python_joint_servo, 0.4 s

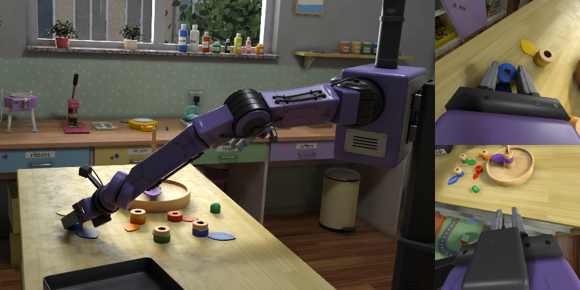R joints 80 49 85 116 -93 -31 6, 489 11 141, 29 76 -58, 93 -36 0, 20. L joints 92 55 29 49 -140 30 -117, 657 586 22, 81 -10 -57, -13 -99 0, 40. Torso joints 788. Camera -253 1569 543, 45 -86 -23, -88 -47 6
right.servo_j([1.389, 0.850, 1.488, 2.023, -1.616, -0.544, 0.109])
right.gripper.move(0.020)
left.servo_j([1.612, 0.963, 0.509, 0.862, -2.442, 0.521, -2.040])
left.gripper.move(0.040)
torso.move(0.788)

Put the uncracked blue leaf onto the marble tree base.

right.servo_j([1.389, 0.851, 1.488, 2.025, -1.617, -0.544, 0.110])
left.servo_j([1.725, 1.002, 0.462, 0.961, -2.466, 0.464, -2.013])
left.gripper.move(0.030)
